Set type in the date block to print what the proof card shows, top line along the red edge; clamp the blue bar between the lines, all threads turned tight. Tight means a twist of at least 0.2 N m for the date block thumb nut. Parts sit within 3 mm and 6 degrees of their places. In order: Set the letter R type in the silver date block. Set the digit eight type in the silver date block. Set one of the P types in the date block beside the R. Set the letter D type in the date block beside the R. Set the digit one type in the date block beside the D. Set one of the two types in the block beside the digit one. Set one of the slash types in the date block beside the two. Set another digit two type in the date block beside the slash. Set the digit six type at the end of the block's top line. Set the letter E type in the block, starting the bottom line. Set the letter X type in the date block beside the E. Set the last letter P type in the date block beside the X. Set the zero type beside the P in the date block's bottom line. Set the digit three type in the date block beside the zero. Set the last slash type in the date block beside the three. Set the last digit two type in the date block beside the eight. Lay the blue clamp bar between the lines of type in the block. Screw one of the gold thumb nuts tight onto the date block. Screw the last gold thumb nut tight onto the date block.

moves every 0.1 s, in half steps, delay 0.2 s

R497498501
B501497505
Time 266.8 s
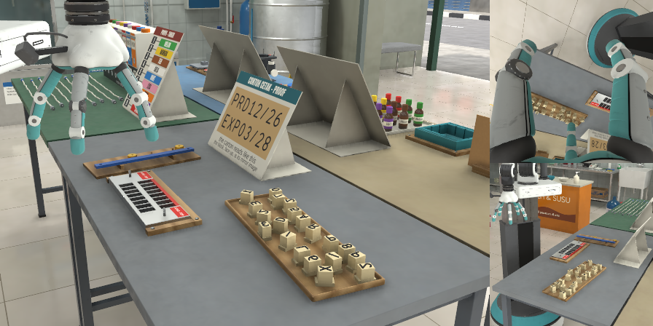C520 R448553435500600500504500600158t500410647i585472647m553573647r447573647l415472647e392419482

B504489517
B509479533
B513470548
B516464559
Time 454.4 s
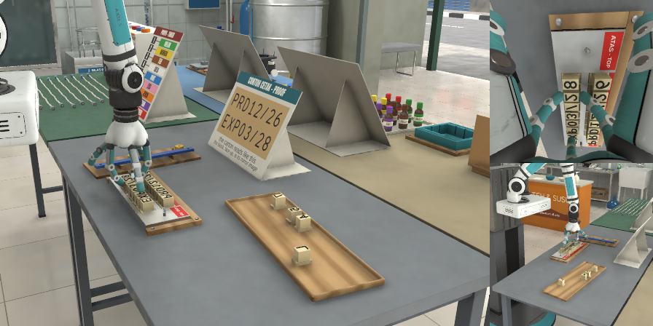C520 R430620556496600499588503453155t500381627i612464629m513516648r431595630l480494649e415460532

R499498497m501502500l497499500
Rl498499500
Rl498499500
Rm502502500l498500500
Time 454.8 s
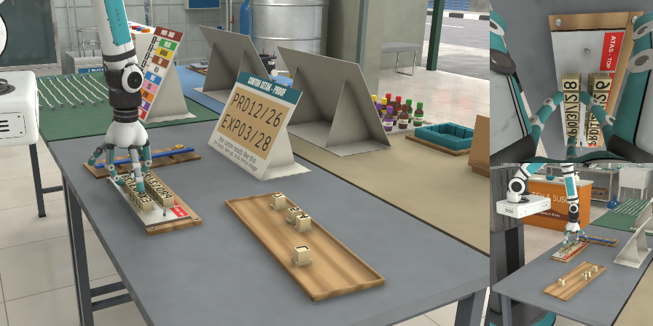C520 R430620557496600499588503453156t500381627i612464629m513517648r431595630l479493649e415461532

Rm502502500l499500500
Rm502502500
Rm502503500
Rm502503501
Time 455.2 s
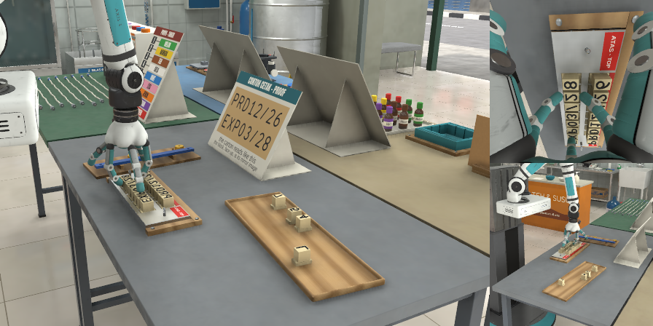C520 R430620556496600499588503453156t500381627i612464629m514518647r431595630l477493649e415460532

Rm503504502
Rm503504502
hold
Rm504504502
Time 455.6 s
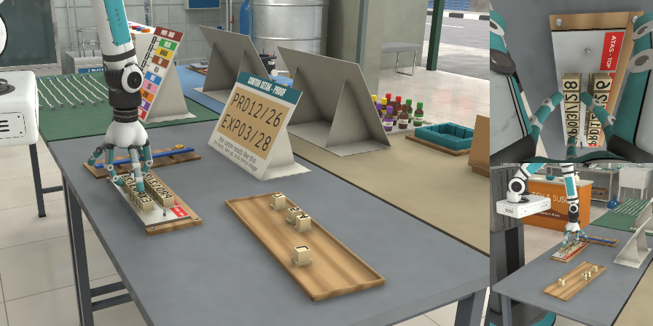C520 R429620556496600499588503453157t500381627i612464629m514519647r431595630l477493649e415460532

R501496498
R499484497
R499470497501500498500
R499464497501500496500m500501500
R497468498502500494500m499500499l498499500
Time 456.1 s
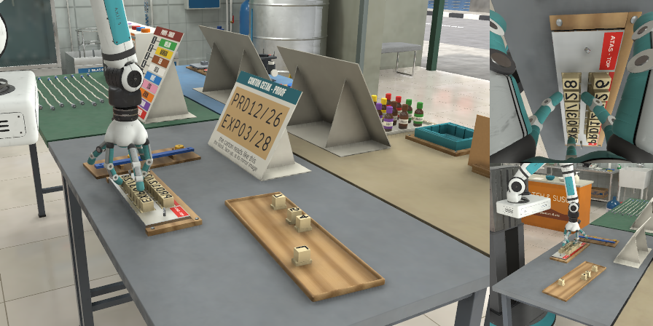C520 R430618556496600499588503453158t500381627i612464629m517522649r431595630l477493649e414458530

R497482498502500494500m499500499
Rl498499500
Rm499500499l498499500
Rl498499500
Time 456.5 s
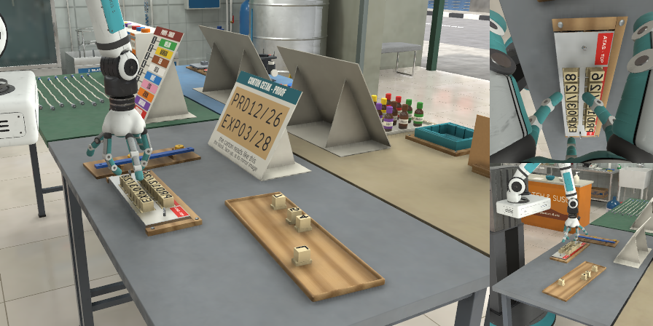C520 R430613556500600500588500453158t500381627i612464629m517522648r431595630l476492649e410455527

Rm500500499l497499500
Rt500504504m505507503r502497503l487496503
Rt500513510m517524505r507490509l463488504
Rt500522516m527537503r512483514l430477491
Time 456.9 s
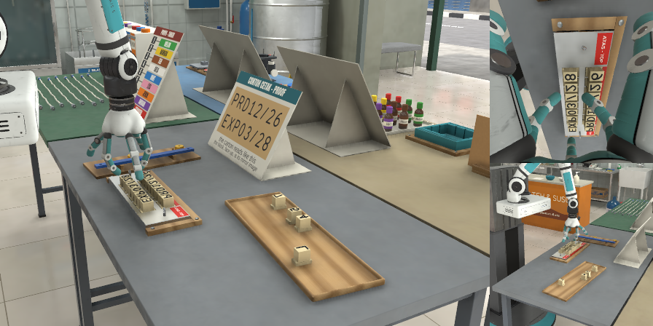C520 R430613557500600500588500453158t500381627i612464629m516522647r431595630l473491649e410455527

Rt500524516i501500500m531543497r514481515l429477481
Rt500517510m524532494l445482476
Ri500500501
Ri500500501
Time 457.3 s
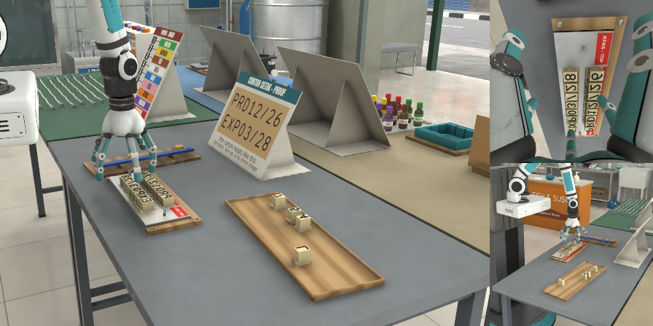C520 R430613556500600500588500453158t500404644i613464629m544561651r443579643l406469643e410455527

hold
R500498500t500503501m499500500r502498500
R500496510500504500500t500506500m497496500r503495500
R500496524500508500500t500509500m495493500r505493500
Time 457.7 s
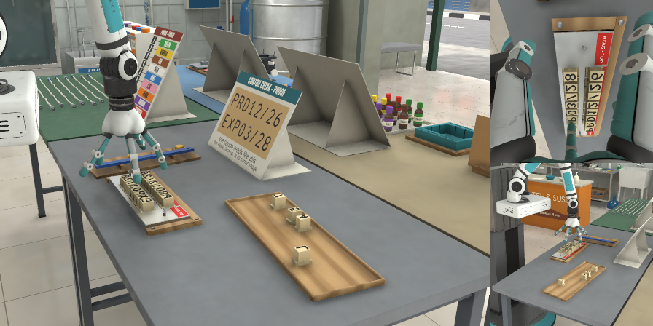C520 R430613557500600500588500453158t500410646i612464630m553572647r447573647l388463630e410455527

R503496548500516500500t500510500m494492500r506492500
R507498572500522500500t500510500m494492499r506492499
R507498592500526500500t500508500m494492499r506492499
R508498605500528500500t500506500m494491500r506492500
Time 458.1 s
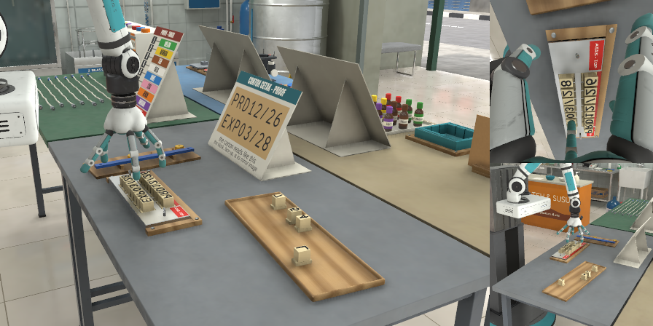C520 R431613567500600500582500443140t500422647i611464631m546563647r454563647l388463630e409457531

R510498610502528501500t500505500m494491500r506492500
R511500609502528501500t500506500m493491500r506491500
R508502602501528498500t500507500m493491500r506491500
R506508594501528498500t500508500m493491500r507491500
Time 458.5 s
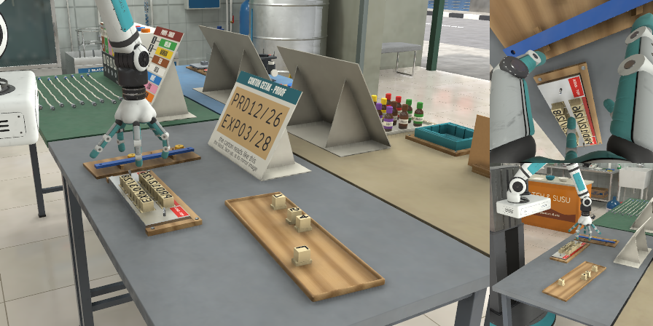C520 R432613588500600499570500429122t500429647i611464631m540554647r460555647l388463630e409465541

R505518574502522501500t500508500m493490500r507491500
R506524552502516501500t500508500m493490500r507490500
R502522526503510499500t500508500m493490500r507490500
R500518507t500508500m493490496r507490497
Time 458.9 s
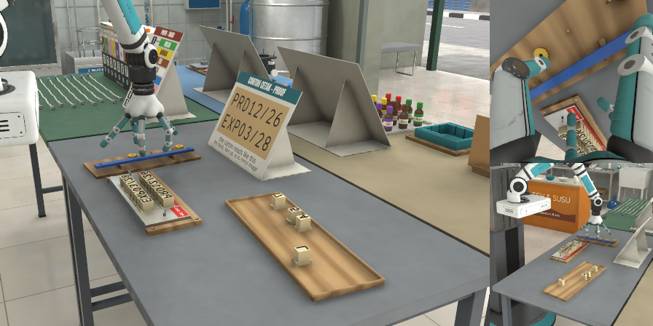C520 R434617608499600499555499416095t500439647i611464631m531542647r469543647l388463630e409475549

R498508499t500509500m493490492r507490493
Rt500510499m493491488r507491489
Rt500510498m494492489r506491488
Rt500511495m494492493r506492492
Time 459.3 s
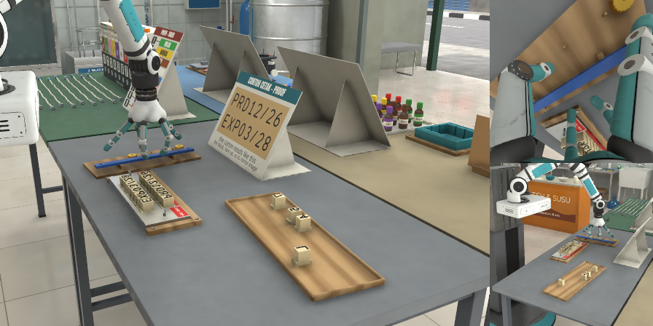C520 R434620609500600500553500415071t500448647i611464631m523531641r476532642l388463630e409477550

Rt500511491m498497497r502496496
Rt500511489m498497499r502497499
Rt500510491m498497500r502497500
Rt500510495
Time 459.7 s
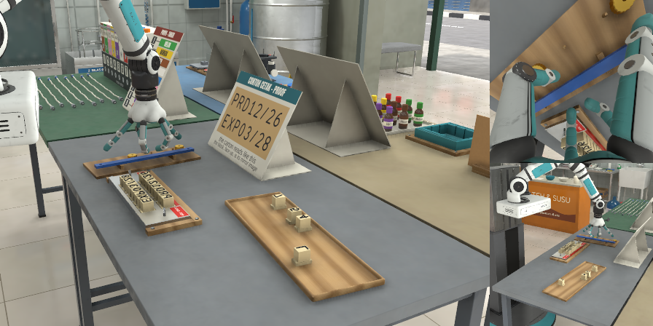C520 R434619610500600500553500415049t500462640i611464631m517524633r482524633l388463630e409477550

Rt500502501m499498499r501498499
Rt500502500i499500501m497496497r503496497l502501502
Rt500497499i501499498m499500500r501499500l500500499
Rt500502498m500501501
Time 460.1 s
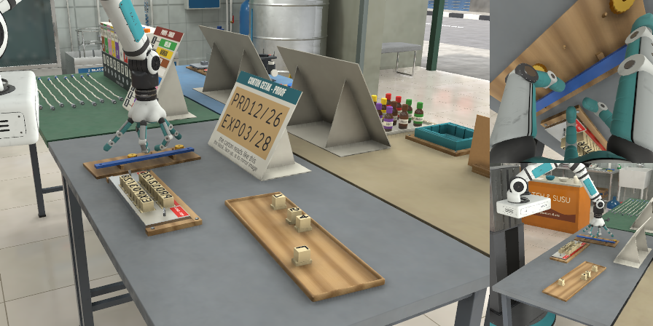C520 R434619610500600500553500415039t500471635i611464631m515521632r484522632l388463630e409477550

Rt500504498m501501501r500501501
Rt500504499i504499496
Ri504499496l499500500
Rl500500501
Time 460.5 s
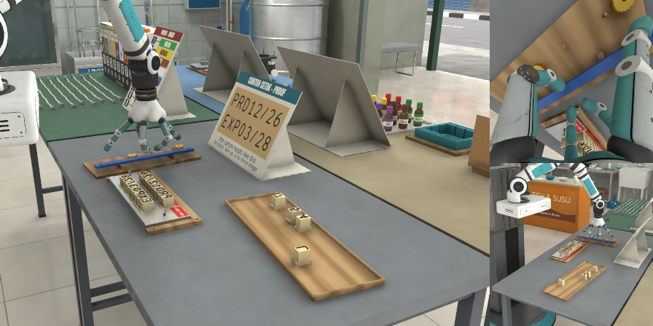C520 R434619610500600500553500415036t500473633i609464633m515521632r485521632l388463629e409477550

Rl500500501
hold
hold
R495514497
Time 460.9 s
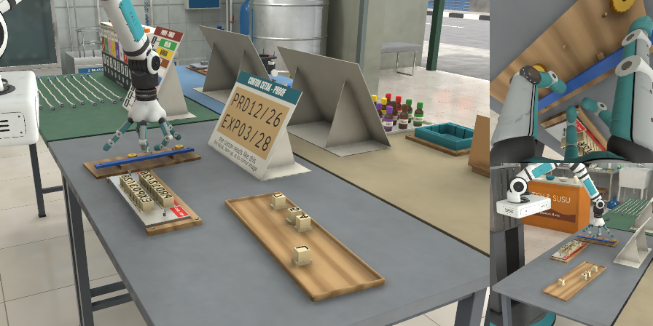C520 R434619610500600500553500415036t500474632i609464632m515520632r485521632l387463629e409477550

R493530495501500498500l499500499
R495534497
R497526498
R498514496
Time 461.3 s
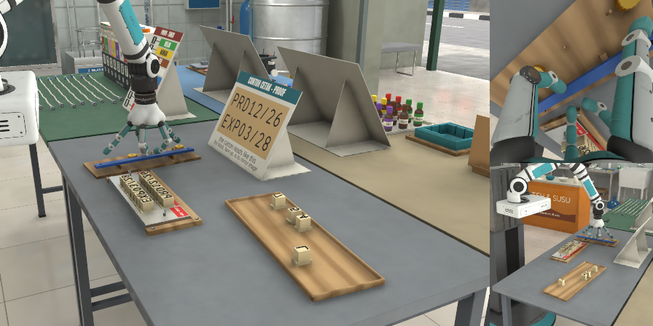C520 R434624609500600500553500415036t500474632i609464632m515520632r485521632l388464630e410480552

R498506496l498499498
R499502497
hold
Rl499500499
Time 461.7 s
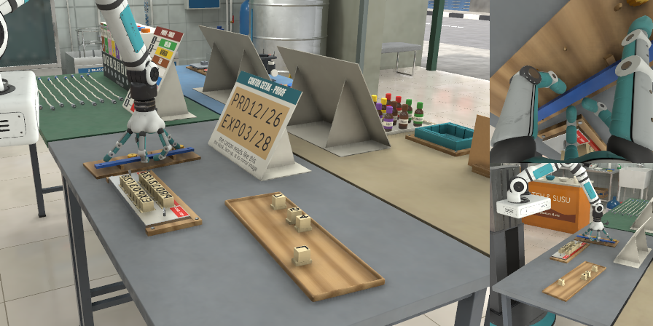C520 R433627609500600500553500415036t500474632i609464632m515520632r485521632l388464630e410482553

hold
Rt500501500m499499500r501499500
Rt500505500m497497500r503496500
hold
Rt500504500m497496500r503496500
Rt500504500m498496500r503496500
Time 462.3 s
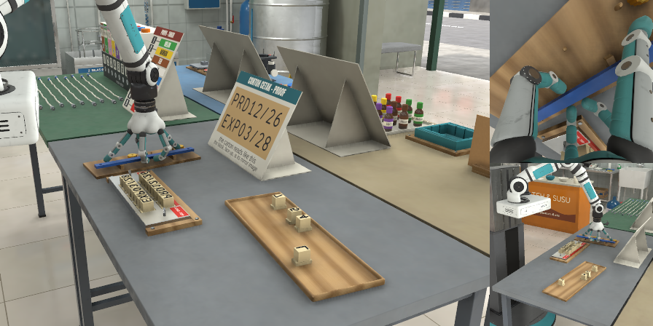C520 R433627609500600500553500415031t500476632i609464632m514519632r486519632l389464631e410482553

Rt500504500m498496500r503496500
Rt500502500m497496500r503496500
Rt500498500m497496500r503496500
Rt500502499i503499497m499499499r501498499l499499499
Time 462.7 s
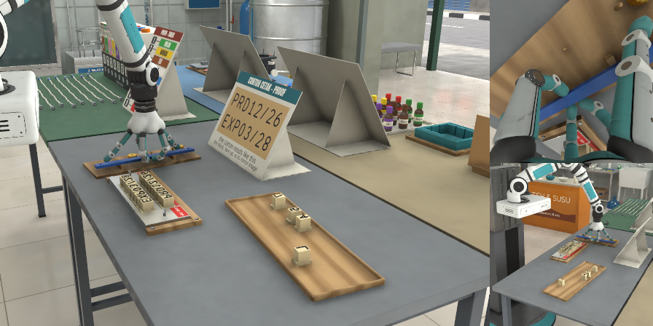C520 R433627609500600500553500415021t500481633i609464632m511515633r490515633l389464631e410482553

Rt500506496i501500499m498497496r502496496l501500501
Rt500511493i498501502m497495494r503495494l505501504
Ri495502504m497494495r503494494l507503506
Rt500509494i494502504l507502506
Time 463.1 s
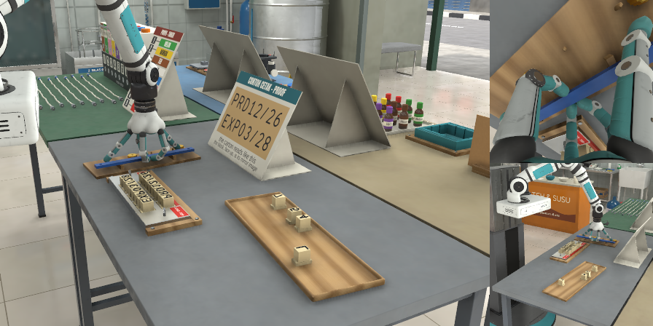C520 R433628609500600500553500415018t500481632i608465634m509514631r491513632l390464632e410482553

Ri495502504r502493496l506502505
Ri494502504m498494497l506502505
Ri493502504
Ri495501503
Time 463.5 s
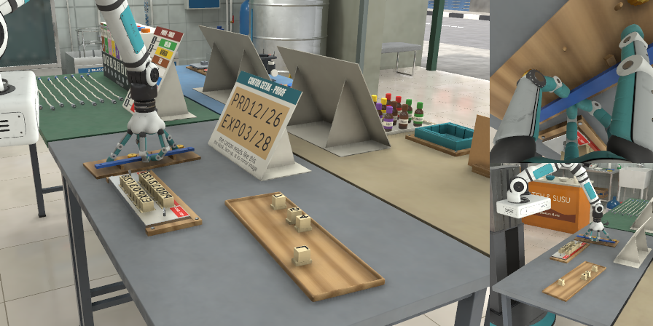C520 R433628609500600500553500415017t500482631i602467638m509514631r492513631l397467638e410482553

Ri503499497l497499498
Ri504498497
Ri504499497
Ri505498496l497499498
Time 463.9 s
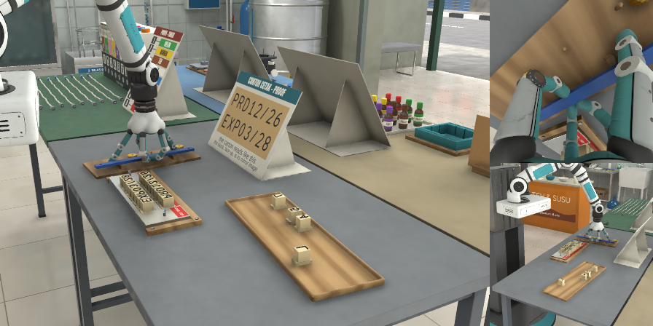C520 R433628609500600500553500415017t500482632i600468639m509514631r491513631l398467639e410482553

Ri505498496l497499498
Ri505498496l497499498
Ri505498496l497499497
Ri505499495l497499497
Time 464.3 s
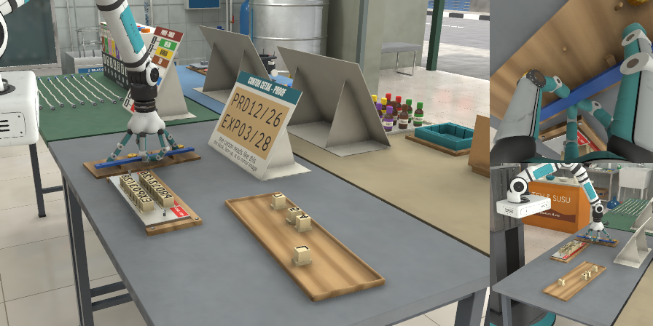C520 R433628609500600500553500415017t500482632i605466635m509514631r491513631l395466636e410482553

hold
hold
R499482497
R499466497
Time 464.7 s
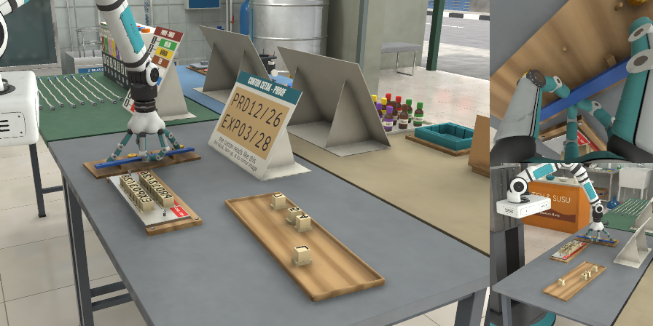C520 R433627609500600500553500415017t500482632i609465631m509514631r491513631l396466637e410482553

R501450488500496500500
R501444474500488500500
R508452442500466500500
R512466411500444500500
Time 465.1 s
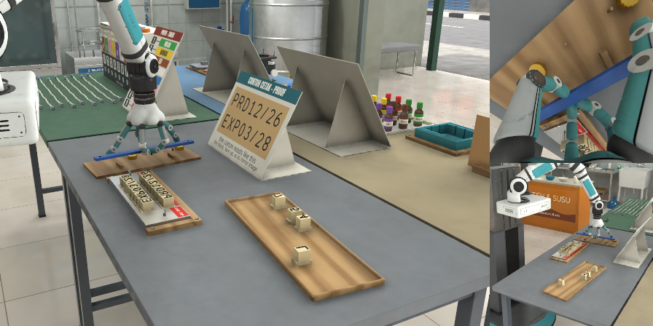C520 R434617605501600501560500420017t500482632i608465631m509514631r491513631l396466637e409475549

R515480389500430500500
R514490379497420501500
R516496378497416501500
R516498380500418500500
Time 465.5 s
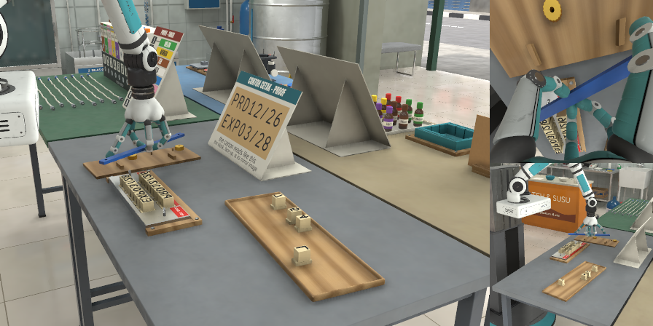C520 R437614585500600501589500455017t500482632i608465631m509514631r491513631l396466637e411464538

R514498384500418500500
R513500388498418499500
R513504402498428499500
R511508420497440501500
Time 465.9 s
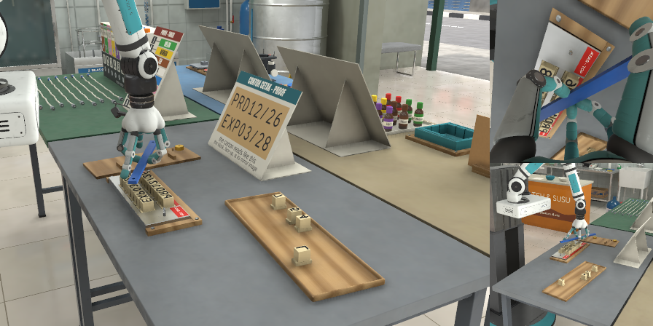C520 R441614559500600501599500516017t500482632i608465631m509514631r491513631l396466637e416457527

R506512446497460501500
R502512472498480499500
R501508488
hold
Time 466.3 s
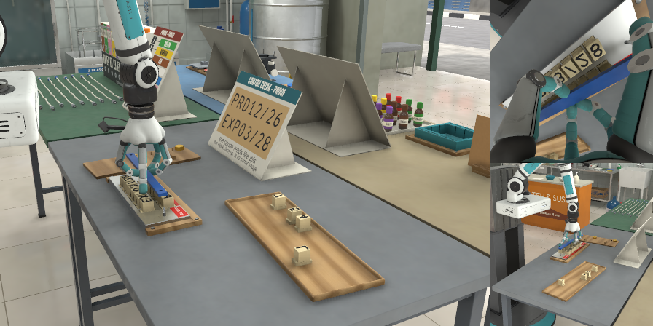C520 R442617547500600500589500546017t500482632i608465631m509514631r491513631l396466637e420457524

hold
hold
hold
R497500498
R497504498500498500500
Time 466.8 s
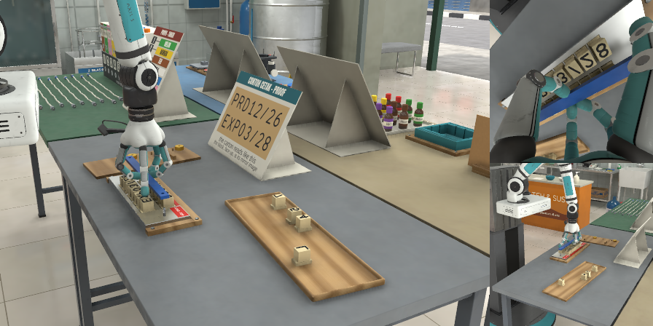C520 R443617547500600500589500546017t500482632i608465631m509514631r491513631l396466637e421458524

R497508498
R497512498
R497512498
R499510497
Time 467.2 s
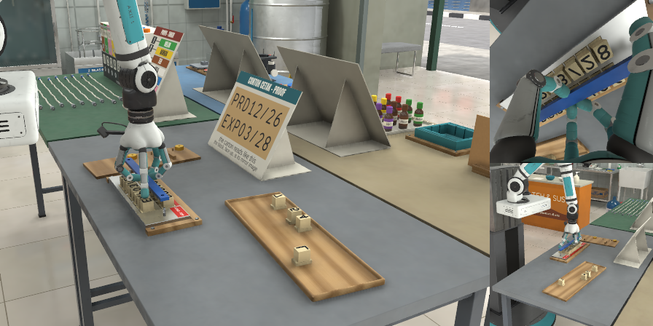C520 R442620547500600499588500547017t500482632i608465631m509514631r491513631l396466637e422459525

R499506497
R499504497
Ri502499498l497499497
hold
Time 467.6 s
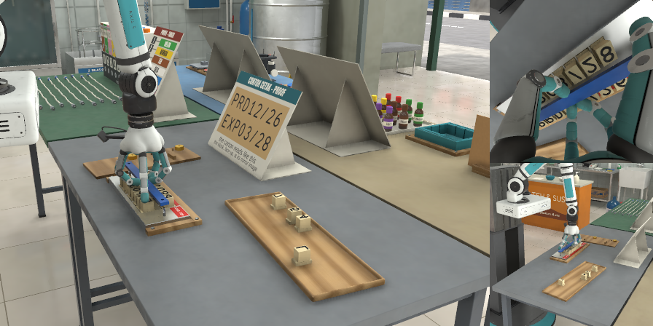C520 R442621547500600499588500547017t500482632i608465631m509514631r491513631l395466636e423461526

Rl497499497
hold
Rt500506496i502499499m499495498r502495497l498500499
Rt500502499i501500500m499498499r501498499l499500499
Rt500499500i499500500m500501500r499500500l500499500
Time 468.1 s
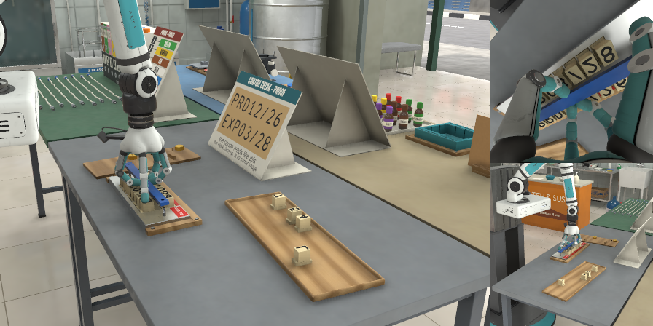C520 R442621547500600499588500547017t500482632i608465631m509514631r491513631l395466636e423461527

Ri498501501r499500500l500500499
Rt500499499m501501499r499501499l497499498
Rr499501499l501500500
Rt500497499m502502499r498503499l501500501
